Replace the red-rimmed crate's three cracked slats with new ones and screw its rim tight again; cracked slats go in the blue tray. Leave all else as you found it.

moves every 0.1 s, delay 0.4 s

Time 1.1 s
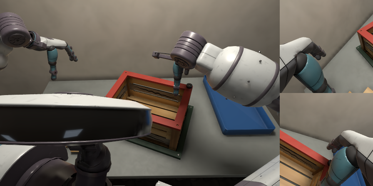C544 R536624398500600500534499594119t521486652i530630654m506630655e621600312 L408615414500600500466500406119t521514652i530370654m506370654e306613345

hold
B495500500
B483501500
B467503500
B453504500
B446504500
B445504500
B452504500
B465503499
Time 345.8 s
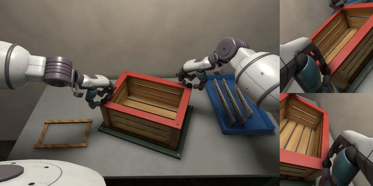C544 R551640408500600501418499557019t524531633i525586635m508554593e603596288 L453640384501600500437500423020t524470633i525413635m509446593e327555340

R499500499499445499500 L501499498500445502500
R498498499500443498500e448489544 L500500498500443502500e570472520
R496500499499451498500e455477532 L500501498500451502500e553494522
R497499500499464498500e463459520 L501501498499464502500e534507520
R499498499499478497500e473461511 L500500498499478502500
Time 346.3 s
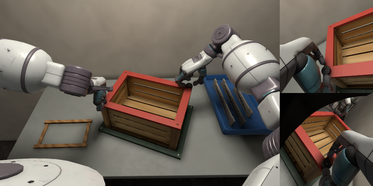C544 R550641408499600501402499478019t524531633i525586635m508554593e589599309 L452640384502600500513500401020t524470633i525413635m509446593e344551351

R501497499499490497500 L500499498499490501500
L501499499500497501500
R502501500500500499500
hold
R500500500500500500500
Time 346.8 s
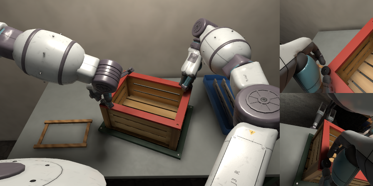C544 R549640408499600501444500417019t524531633i525586635m508554593e570586323 L452640383501600501577500436020t524470633i525413635m509446593e367546360

Rt500503500i500496500 L499500499t500497500i501504500
R499500500t500505500i500495500 L499501499t500495500i501505500
R500501501i500495500 L500502500499500500500i501505500
R500502501i500495500 L500503501i501505500
R500502501i500495500 Li500505500
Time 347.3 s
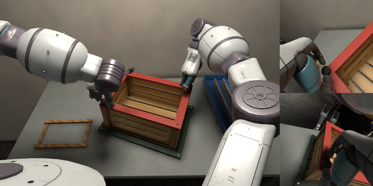C544 R549640407500600500446500416019t524531633i525586635m508554593e568585324 L452640383500600501579500438020t524470633i525413635m509446593e369546360

Rt500496500i500495500 L499502501t500504500i500505500
R500502500t500499500i500498499 L499502501t500501499i500501499
R500503501t501503498i501495497m500500497 L500503500t501496499i501504498m500500497
R500503502500507500500t501509497i501492496m500499496 L500502500499507501500t501490497i501506497m500501496e495505500
R500501502500518500500t501509497i502491496e510499493 L500502501499518500500t501490497i501508497
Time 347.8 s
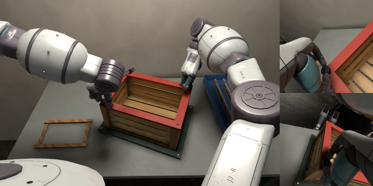C544 R549641408500600500446500416011t524535633i526580635m508554593e568586324 L452641383500600500579500438012t524465633i526420635m509446593e368546360

R501501501500533500500t501509498i502490497m500500496 L499501502500533499500t500490497i501509497m500500496
R502501502500548500500m500500496e537494470 L499501502500548499500m500500496
R502501501500556500500m501500496 L500501502500556499500m500500496
R502502501500556501500m501500496e547490454 L500501502500556499500i502509496m500500496
R502502501500553502500 L500501501500553498500
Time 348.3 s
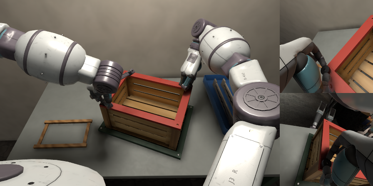C544 R549641408500600500437500423009t524536632i526578634m508553589e570586323 L452642383500600499571500430010t525465632i526422634m509447589e365548360

R502502500501549502500m500500496e536485455 L500501501500549498500i502510496m500500496
R502502499501545501500 L500501501500545498500
R501502499501542501500e520477462 L501501501500542498500
R501502499501539501500m500501498 L501500501500539498500m500499498
R501502499501536501500e505469472 L501500501500536498500
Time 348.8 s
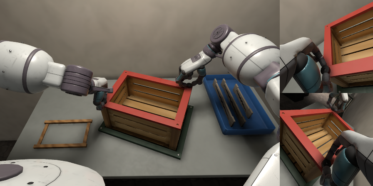C544 R550641409501600499400502503009t524536633i527577635m509554583e589581304 L452642384498600499488499401009t524464633i527422635m509446583e337559352

R501502499501534501500 L501500501500534498500
R500502499501530500500m500501499 L501500501500530498500m500498499
R500502499501526500500e484460490 L501500501500526499500
R499502499500524500500 L501500501499523499500
R500502499500523500500e475460498 L501501501499522499500
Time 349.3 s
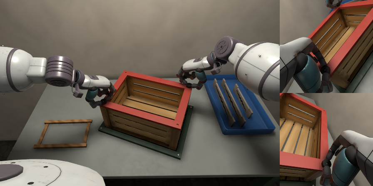C544 R550641409500600499428501569009t524536633i527577635m509555579e597568286 L452642385499600500425499434010t524464633i527422635m509446580e321572345

R500502499500523499500e485476497 L501501501500523499500
R499503499500523499500e495491497 L501500501500523500500
R500503499500524500500e499498499 L501500501500524500500
R500503499500525500500e498498501 L501501501500524500500
R499503499500525499500e496498504 L501501500499524500500
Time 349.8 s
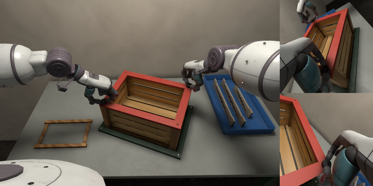C544 R551641408499600500464500593010t523536633i527577635m509555578e589549281 L453642385500600499404499472010t524464633i527422635m509444579e320578346

R499502499500525499500e496500506 L501501500499525500500
R499503499499530499500e498506510 L501501500500530500500
R499503499499537499500e500516517 L501501500500537500500
R499503499500542499500e499522524 L501501500500542500500
R499503499500548499500e487515532 L501501500500547501500
